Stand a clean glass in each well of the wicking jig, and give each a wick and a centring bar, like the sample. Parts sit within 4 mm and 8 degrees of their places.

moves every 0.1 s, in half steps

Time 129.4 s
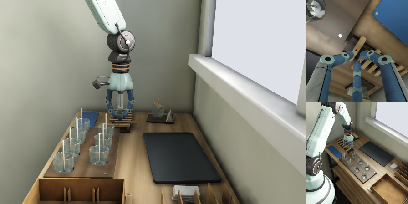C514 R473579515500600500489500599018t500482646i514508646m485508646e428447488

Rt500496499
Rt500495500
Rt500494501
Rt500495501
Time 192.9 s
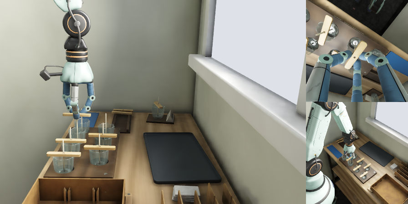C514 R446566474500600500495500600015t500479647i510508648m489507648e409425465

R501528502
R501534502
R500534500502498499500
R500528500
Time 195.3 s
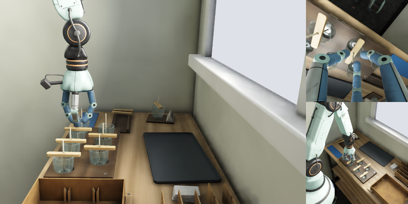C514 R446571474500600500494500600025t500474646i515509647m485509647e412427465

R506440517500502500500
R512444534
R521476561498504501500
R529510582498508501500
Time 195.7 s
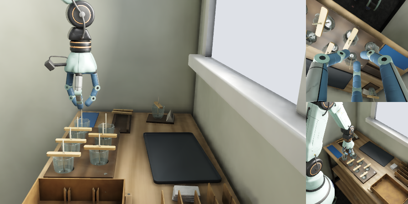C514 R449560482500600500496500600025t500474646i515509647m485509647e405423467

R533526591500508500500
R532526593502506499500
R530526592502506499500
R529526591502508499500
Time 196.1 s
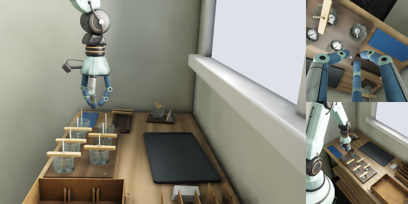C514 R456565501500600499502501600025t500474646i515509647m485509647e413430477

R532526591503508501500
R532526593502508499500
R532526591502506499500
R530526592502506499500
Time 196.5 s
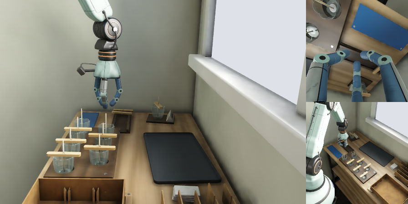C514 R463571521500600499507501600025t500474646i515509647m485509647e420440489

R530526592502508499500
R532526591502508499500
R532526587500506500500
R527522578500506500500
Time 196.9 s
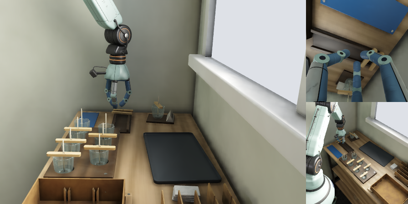C514 R468576539500600500512501599025t500474646i515509647m485509647e424452501

R519518562502504499500
R513512540
R508506521502502499500
R504502507
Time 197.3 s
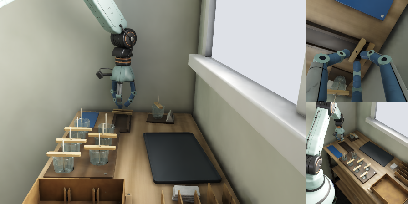C514 R472579551500600500515500599025t500474646i515509647m485509647e426459506

hold
hold
R501516502500498500500
R502530504500496500500
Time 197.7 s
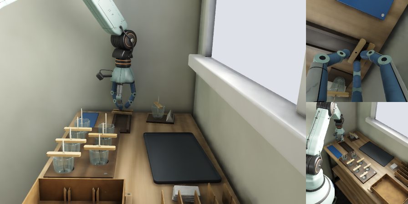C514 R472582551499600500514500599025t500474646i515509647m485509647e426460506

R502532504
R501522502
R500512500
hold
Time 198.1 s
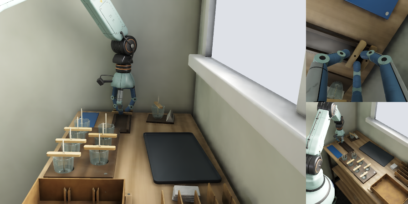C514 R473586552500600500514500599025t500474646i515509647m485509647e428463508

R499500498
R500500496
R501500493
R499500494
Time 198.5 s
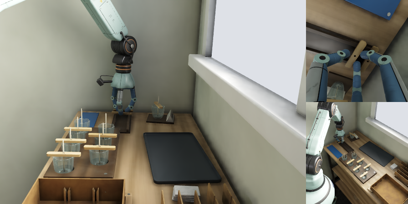C514 R473586551500600500514500599025t500474646i515509647m485509647e428463507

hold
R500496500
R502486499
R500476500
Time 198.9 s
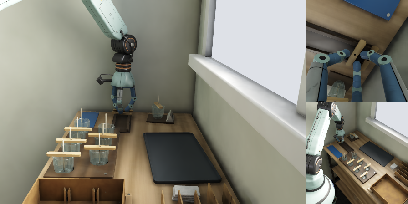C514 R473584550500600500514500599025t500474646i515509647m485509647e427462507

R500482500
hold
R500500500
hold
R500502500
R499512503
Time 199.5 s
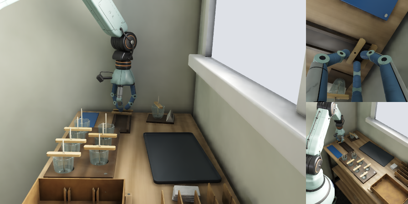C514 R473582550500600500514500599025t500474646i515509647m485509647e427460506

R500524504
R499526503
R500520500
R500510500
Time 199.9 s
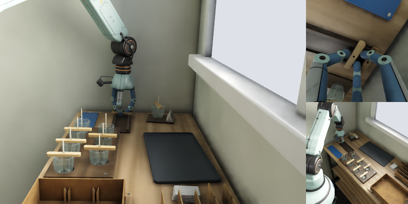C514 R473587551500600500514500599024t500474646i515509647m485508647e428463508

hold
Ri501500500m499501500
Ri502501500
Rt500501501i499499500m502499500
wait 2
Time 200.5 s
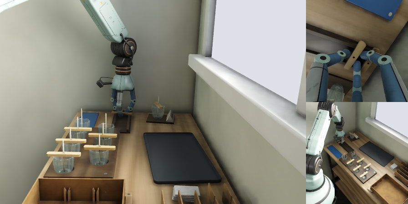C514 R473587551500600500514500599022t500474647i514508647m487508647e428464508

Rt500502500
Rt500503500m501499500
Rm501499500
Rt500503500m501499500
Rt500503499m502499500
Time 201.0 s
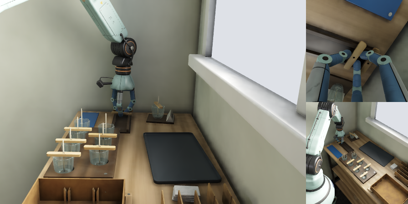C514 R473587551500600500514500599019t500477647i514508647m488507647e428464508

Rt500504499
Rt500504499
hold
Rt500504499i499499500m501498500
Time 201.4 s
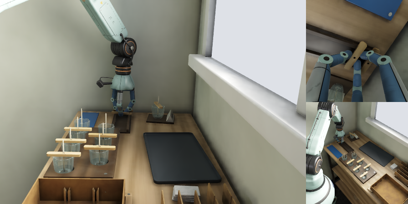C514 R473587551500600500514500599017t500479647i514508647m489507647e428464508

Rm500497500
Rt500504499
R500496500t500505499
R500488500
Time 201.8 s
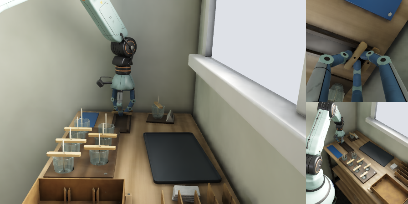C514 R473587551500600500514500599017t500480647i513509647m489507648e428464508

R501466497
R499444494
R497426481500498500500
R496420464500496500500
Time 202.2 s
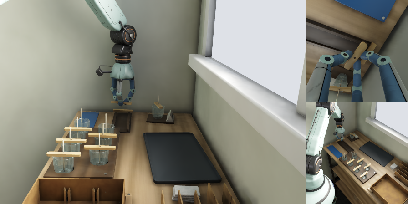C514 R472574548500600500513500599017t500480648i513509647m489507648e425456504

R495432440500494500500
R492450419500494500500
R489470405498492501500
R489484396498492501500
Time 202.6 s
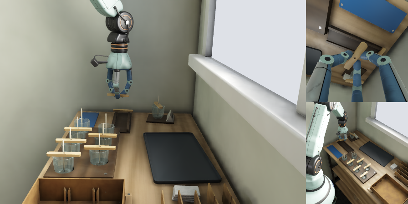C514 R470564530500600500507500600017t500480648i513509647m489507648e421443493

R489490396498492501500
R488492394500492500500
R488494394500492500500
R488494394498492501500
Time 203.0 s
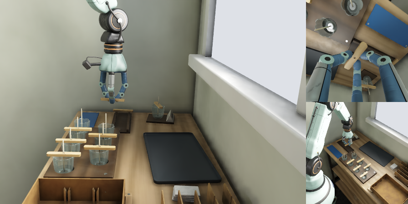C514 R468563507500600501501499600017t500480648i513509647m489507648e418435481

R488492399498492501500
R490492407498492501500
R493494426498494501500
R494498447498496501500
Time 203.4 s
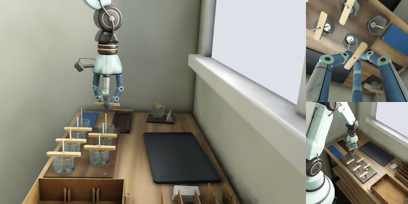C514 R465561488500600500496500600017t500480648i513509647m489507648e415430471

R498498474
hold
R500500500
hold
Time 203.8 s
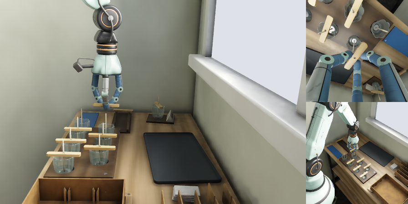C514 R465561486500600500496500600017t500480648i513509647m489507648e415430470

R500502500500498500500
R498510496500494500500
R498518492500492500500
R501520493500494500500
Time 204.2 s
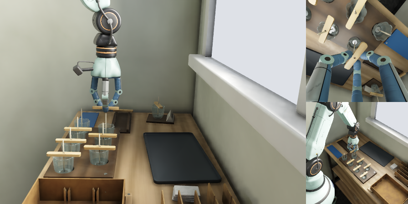C514 R465563486500600500492500600017t500480648i513509647m489507648e416431470

R500516496500496500500
R499508498
hold
hold
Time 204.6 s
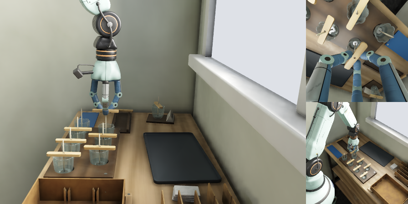C514 R465565485500600500490500600017t500480648i513509647m489507648e417432470

R502510499
R502520499
R502528499
R500534500
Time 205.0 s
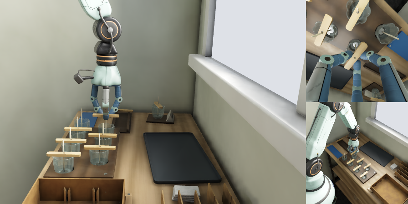C514 R465570485500600500490500600017t500480648i513509647m489507648e420434470

R500534500
R500526500
R500514500
hold
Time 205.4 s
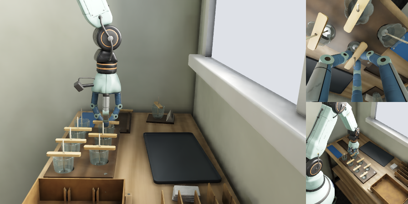C514 R465575485500600500490500600017t500480648i513509647m489507648e424437472

hold
Rt500498500i502500500m498501500
Ri503499500
Ri503498500
Rt500498500i502499500
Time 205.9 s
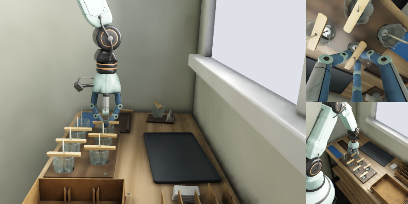C514 R465575485500600500490500600020t500478648i515508647m487508648e424437472

Ri500500499
Rt500498499
Rt500498499
hold
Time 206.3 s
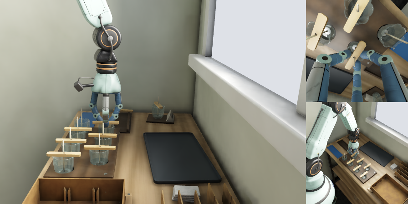C514 R465575485500600500490500600022t500476647i515508646m487508648e423437472

Rt500497500
Rt500496500
hold
hold
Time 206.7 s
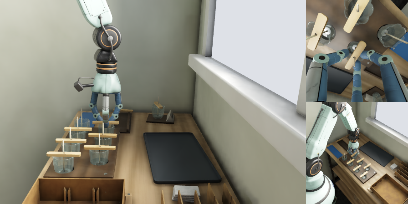C514 R465575485500600500490500600025t500472647i515508646m487508648e423437472

R500500504
R499500507
hold
Rt500501500m498501500
Rt500502500
hold
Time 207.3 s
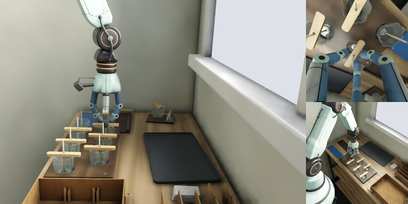C514 R465575486500600500490500600025t500473647i515508646m485509648e423437472

Rm499500499
R500490500
R500478500
R500458500
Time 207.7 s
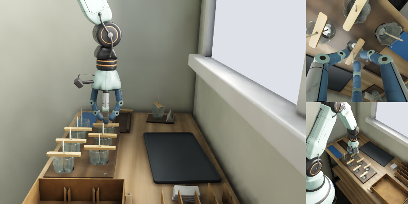C514 R465571486500600500490500600025t500473647i515508646m485509647e422436472

R501442502
R501424515
R503416534503500501500
R506436562504500500500i500501500
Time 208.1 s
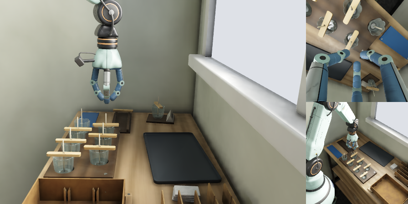C514 R465557489500600501491499600025t500473647i515508646m485509647e413428470

R509464587507502501500
R510498598509504500500
R511516599509502500500
R511524599510502502500
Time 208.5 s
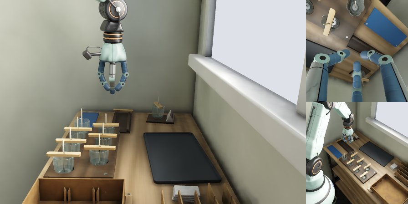C514 R468555512500600507492494599025t500473647i515509646m485509647e413430477

R510526602510502502500
R509526600509502500500
R511526599509504500500
R511526599509504500500
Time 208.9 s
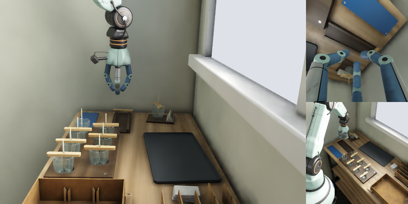C514 R470560534499599512495488599025t500473647i515509646m485509647e419438487

R511528599509502500500
R509536596509502500500
R507548588509502500500
R508562570508502498500
